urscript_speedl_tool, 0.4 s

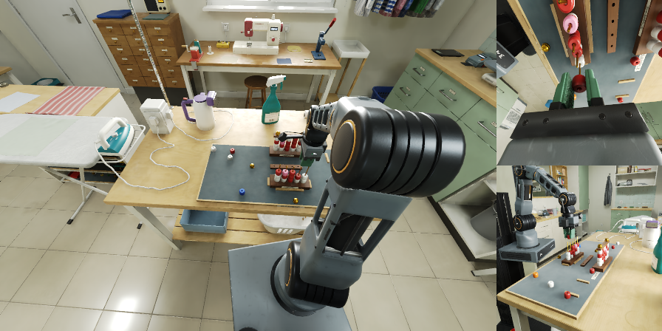R 216 504 439, 1 100 0, 7 0 100, 22. Base. Camera 672, 0 77 63, 100 0 0

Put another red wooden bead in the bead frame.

speedl(in_tool([0.022, -0.007, 0.016, 0.00, 0.00, 0.00]), a=5)
rq_move(254)
set_base([0.000, 0.000, 0.000])
